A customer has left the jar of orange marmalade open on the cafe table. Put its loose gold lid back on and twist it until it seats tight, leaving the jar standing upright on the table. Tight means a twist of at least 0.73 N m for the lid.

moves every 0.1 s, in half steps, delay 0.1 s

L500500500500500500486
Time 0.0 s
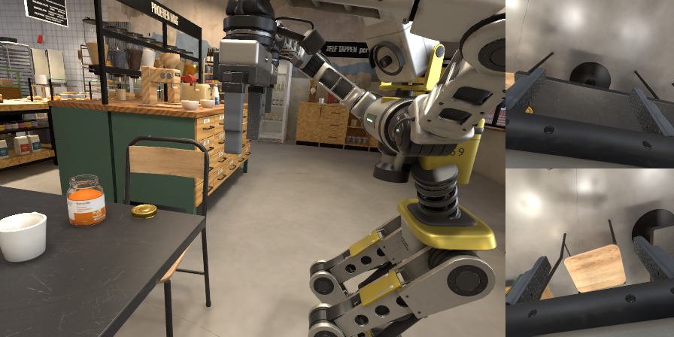C515 R507516452500600500480500402110e546474511 L496520346500600500480500402110e561481318

L499508508504490506500
L497520520513472516500
L495532530523456524500
L494540536530446529500
L494540538534444528500
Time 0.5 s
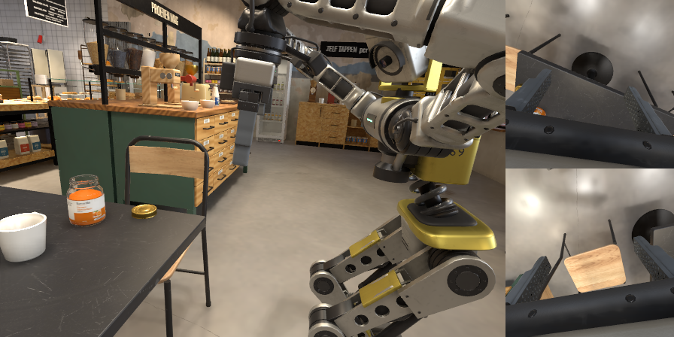C515 R507516452500600500480500402110e546474511 L495524349489599508498508400096e564487314

L494534538533452521500
L493526534530462516500e460668504
L495524530527466513500e473636515
L498526523528466511500e495608518
L489532534541458516500e506618530
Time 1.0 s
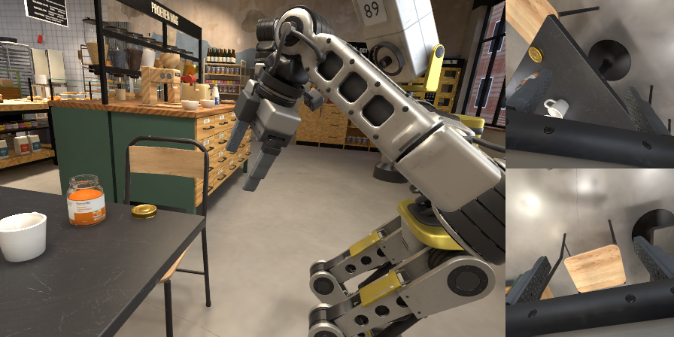C515 R507516452500600500480500402110e546474511 L494533359462589526535540415096e560526311

L477544549557448520500
L459548557566444517500
L441544559568446511500
L422538553562452500500
L408528544557456490500e465546553
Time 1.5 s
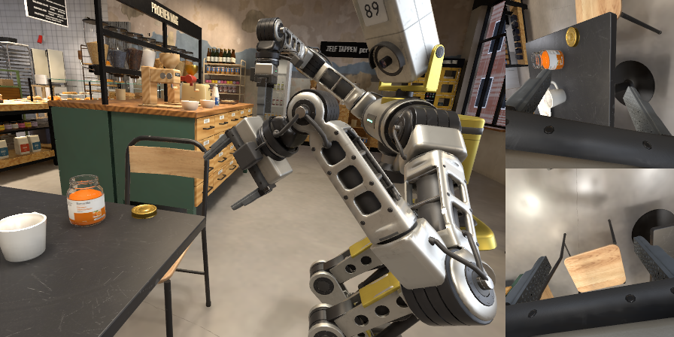C515 R507516452500600500480500402110e546474511 L483544373435563543556578471096e564559323

L401518535552456482500e439524552
L399512529548456476500e423510554
L396508526545456472500
L394508524546456470500
L395508522546456470500e419498582
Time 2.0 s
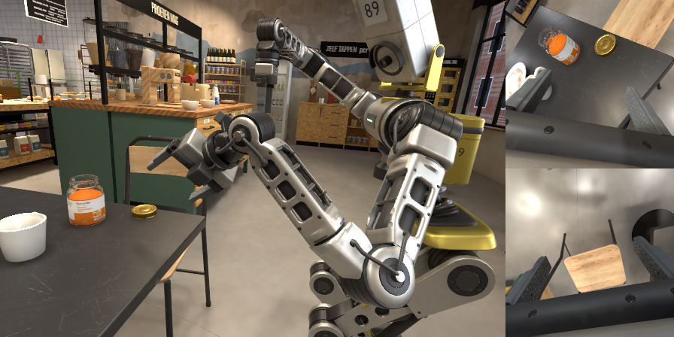C515 R507516452500600500480500402110e546474511 L457548381429557542570564531096e548565337

L395508522545456472500e424492586
L395508522545456472500
L398508521544456474500
L405506519541458477500
L416506517536464480500
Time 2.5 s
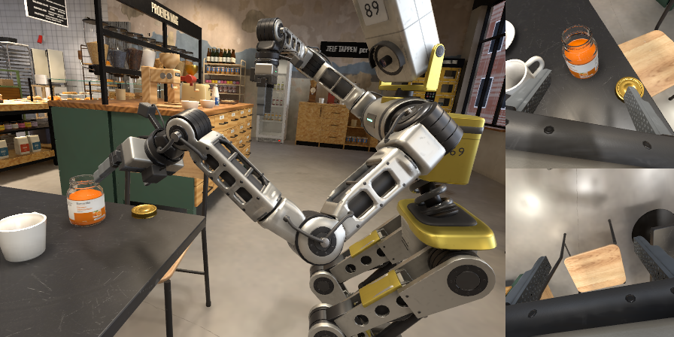C515 R507516452500600500480500402110e546474511 L432550387428558538562527574096e529562359

L435504513530472484500
L451502509521478489500
L471502504511486494500
hold
hold
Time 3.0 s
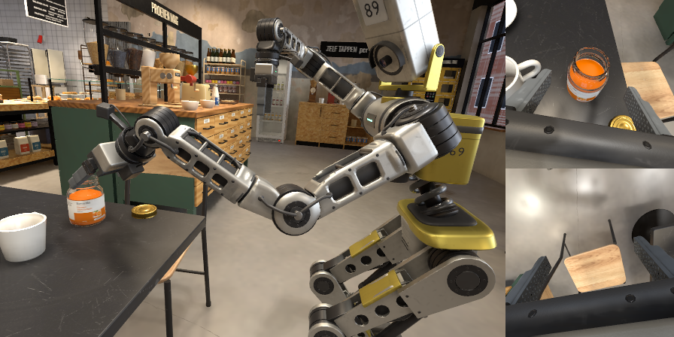C515 R507516452500600500480500402110e546474511 L416551390427559535544500590096e519554370

hold
L500500500500500500500
L498500499500500500496
L490512503
L479528509
L470542516
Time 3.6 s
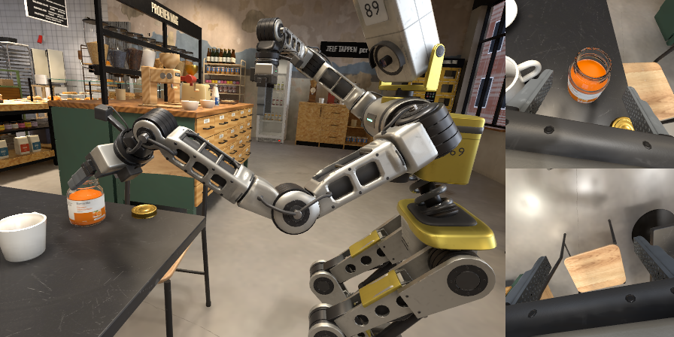C515 R507516452500600500480500402110e546474511 L415553391427559535543500590092e519553370

L463546518
L463544518
L463538518
L469528514
L476522512
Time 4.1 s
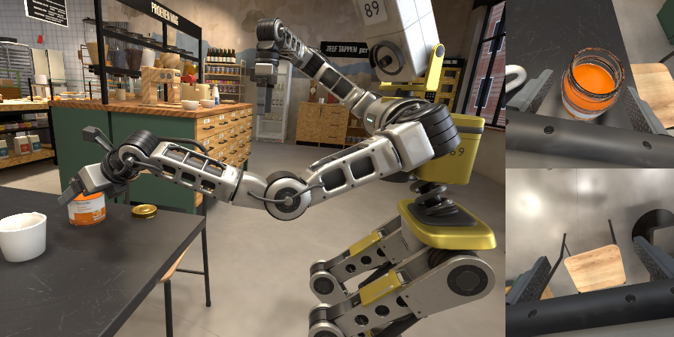C515 R507516452500600500480500402110e546474511 L405564395427559535544500590092e516549375

L484514509
L490508505
hold
hold
L500500500500500500460
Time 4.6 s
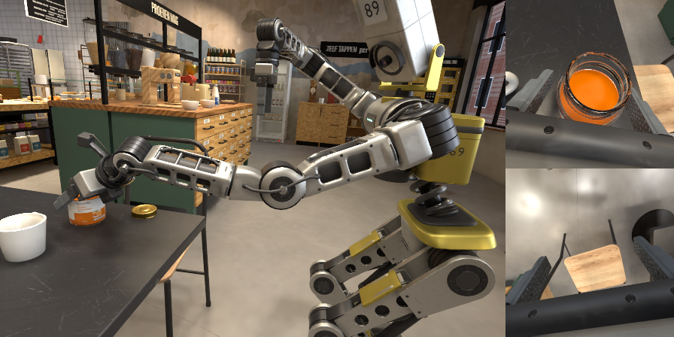C515 R507516452500600500480500402110e546474511 L402567397427559535544500590092e514544377

L500502500500500500460
L500500500500500500460
L501500498500500500490
L501500498500500500490
L501486498500500500490
L504470500
L524452499
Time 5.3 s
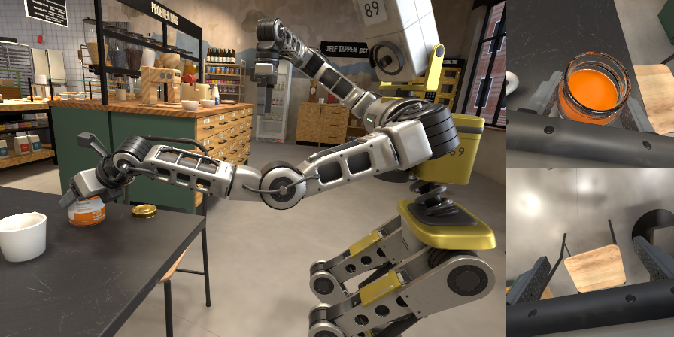C515 R507516452500600500480500402110e546474511 L402567397427559535544500590069e514544377

L553448495e526552476
L580468492
L597486494e556584487
L605496494e560584517
L606496492e559574542
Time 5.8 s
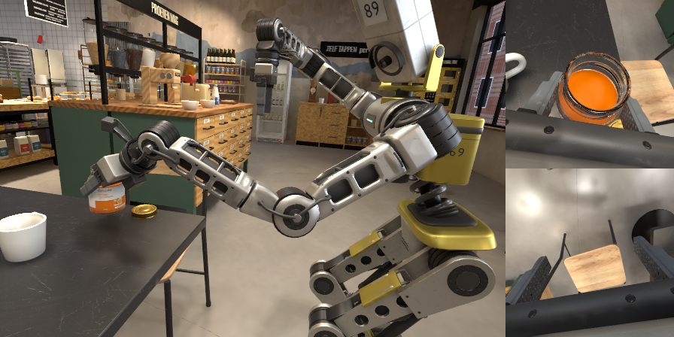C515 R507516452500600500480500402110e546474511 L418558395427559535543501590069e522559373

L606498492e558564555
L604500491e559554542
L595508492
L580514492
L553526497
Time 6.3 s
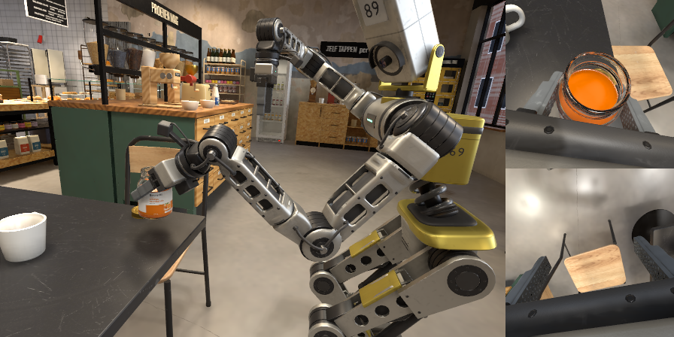C515 R507516452500600500480500402110e546474511 L445559393427559535543501590069e538575382

L524534499
L506532500
L502520501
L502510501
L502504501
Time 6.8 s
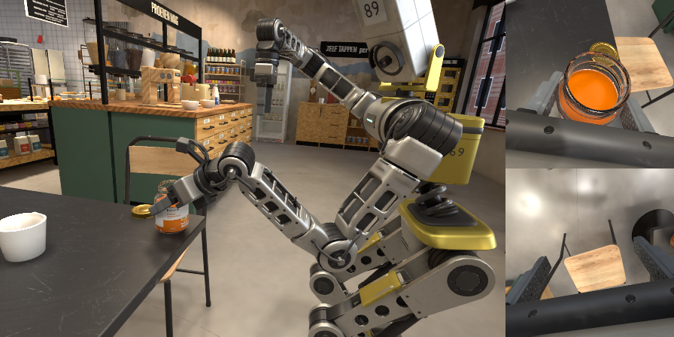C515 R507516452500600500480500402110e546474511 L452566392427559535544500590069e546580383

hold
hold
L500502500500500500527
hold
hold
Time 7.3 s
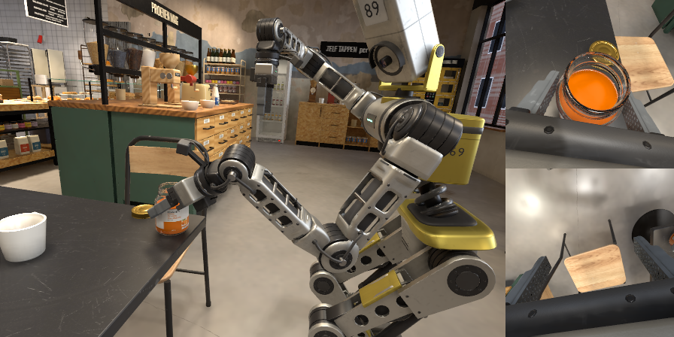C515 R507516452500600500480500402110e546474511 L452567392427559535544500590093e547581383

hold
R498504495496504499494 L503496499501500498500
R489514483487516495500 L507486498500500496500
R480526469474530490500 L511472494496500494500
R470538454463542486500 L516462491495500492500
R464544443455550483500 L518456492494500487500
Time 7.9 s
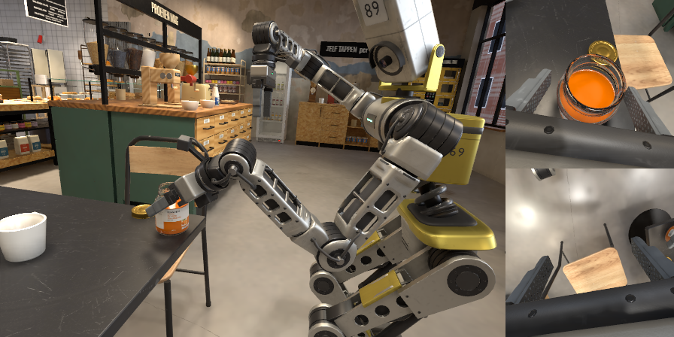C515 R505518450502600494472495404104e545477511 L453565392428560535544500590096e545580382

R458546441451554481500 L515452495492502482500e449464482
R458544441451554481500 L506458502489502479500
R456542442451554483500 L489474511488502476500
R456542442451554483500 L476490518487502473500
R455542444451556483500e493556523 L467502524487500473500
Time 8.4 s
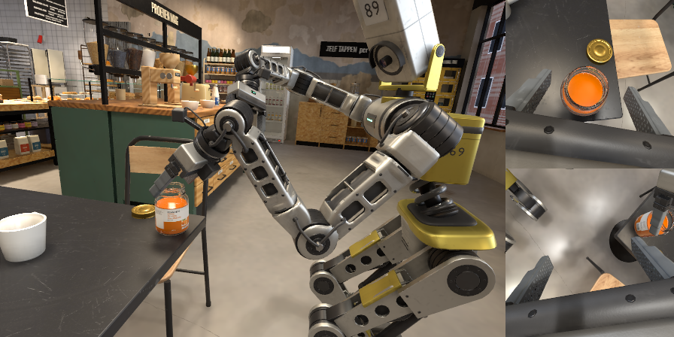C515 R494531433504585448427467440104e539492516 L456553392440574530545500589096e532570380

R453542445451556481500e492554514 L463508529487500473500
R452540447451554481500e494554510 L461510530487502473500
R451540449451554483500 L459510529487502473492
R453540450451554483500 L461510530486502475500
R450540451451554483500 L461510530488502476500
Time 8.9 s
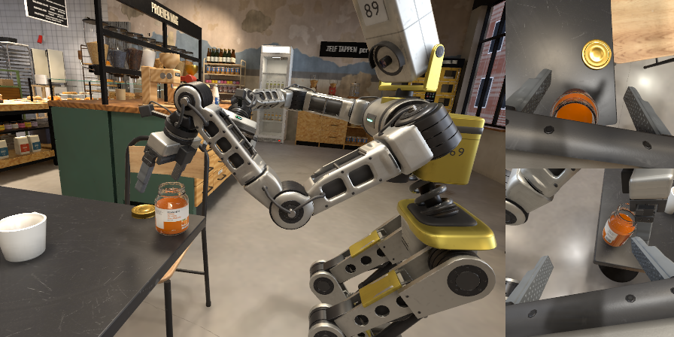C515 R482542419482556419405468499104e537507519 L446555399461590520546500589094e519555383

R450542451451556483500 L461510530488500476500
R453542454455552485500 L466514528489500479500
R458540460460544487500 L476522518491502484500
R463540469472534489500 L485530511495502492500
R475542475485518494500 L491530507
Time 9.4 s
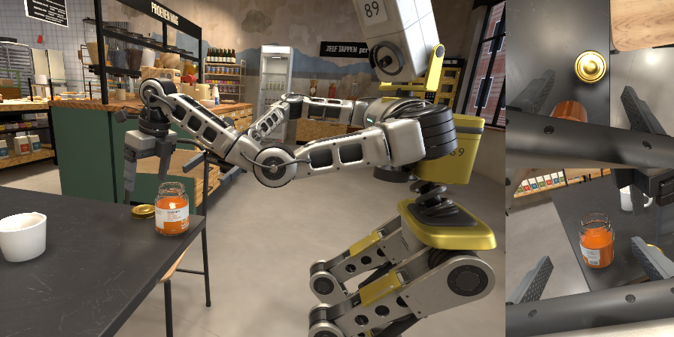C515 R470552407452529417413491548104e533513509 L437558405480597510546500589088e511536389

R487534484 L497520503500500500500
R494518493498502499500 L499510502
R499504497
L500500500
hold
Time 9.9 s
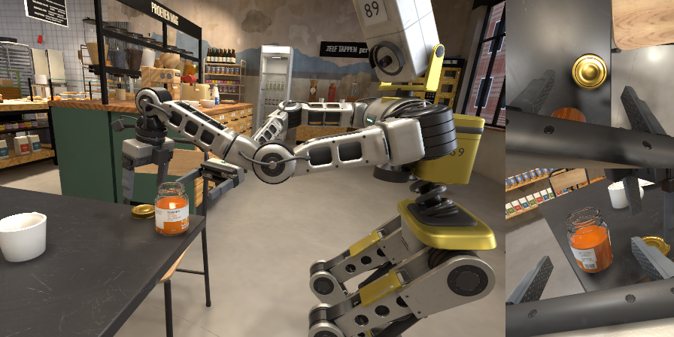C515 R465560403443522421419501559104e532519503 L436563406483598509547500588088e511536390

R496504494 L497508501500500500486
R486512480 L495528502
R477522465 L492544503
R470526454 L492550503
R469526452499500502500 L494544504
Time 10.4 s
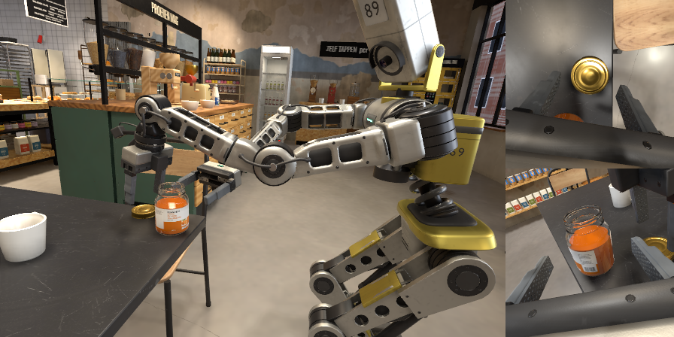C515 R464562400443523421419500558104e531524498 L435567407483598509547500588074e512537390

R469520454 L497536503
R471518463 L497526503
R475514471 L497516501
R481512478 L499510502
R489506485 L500504500
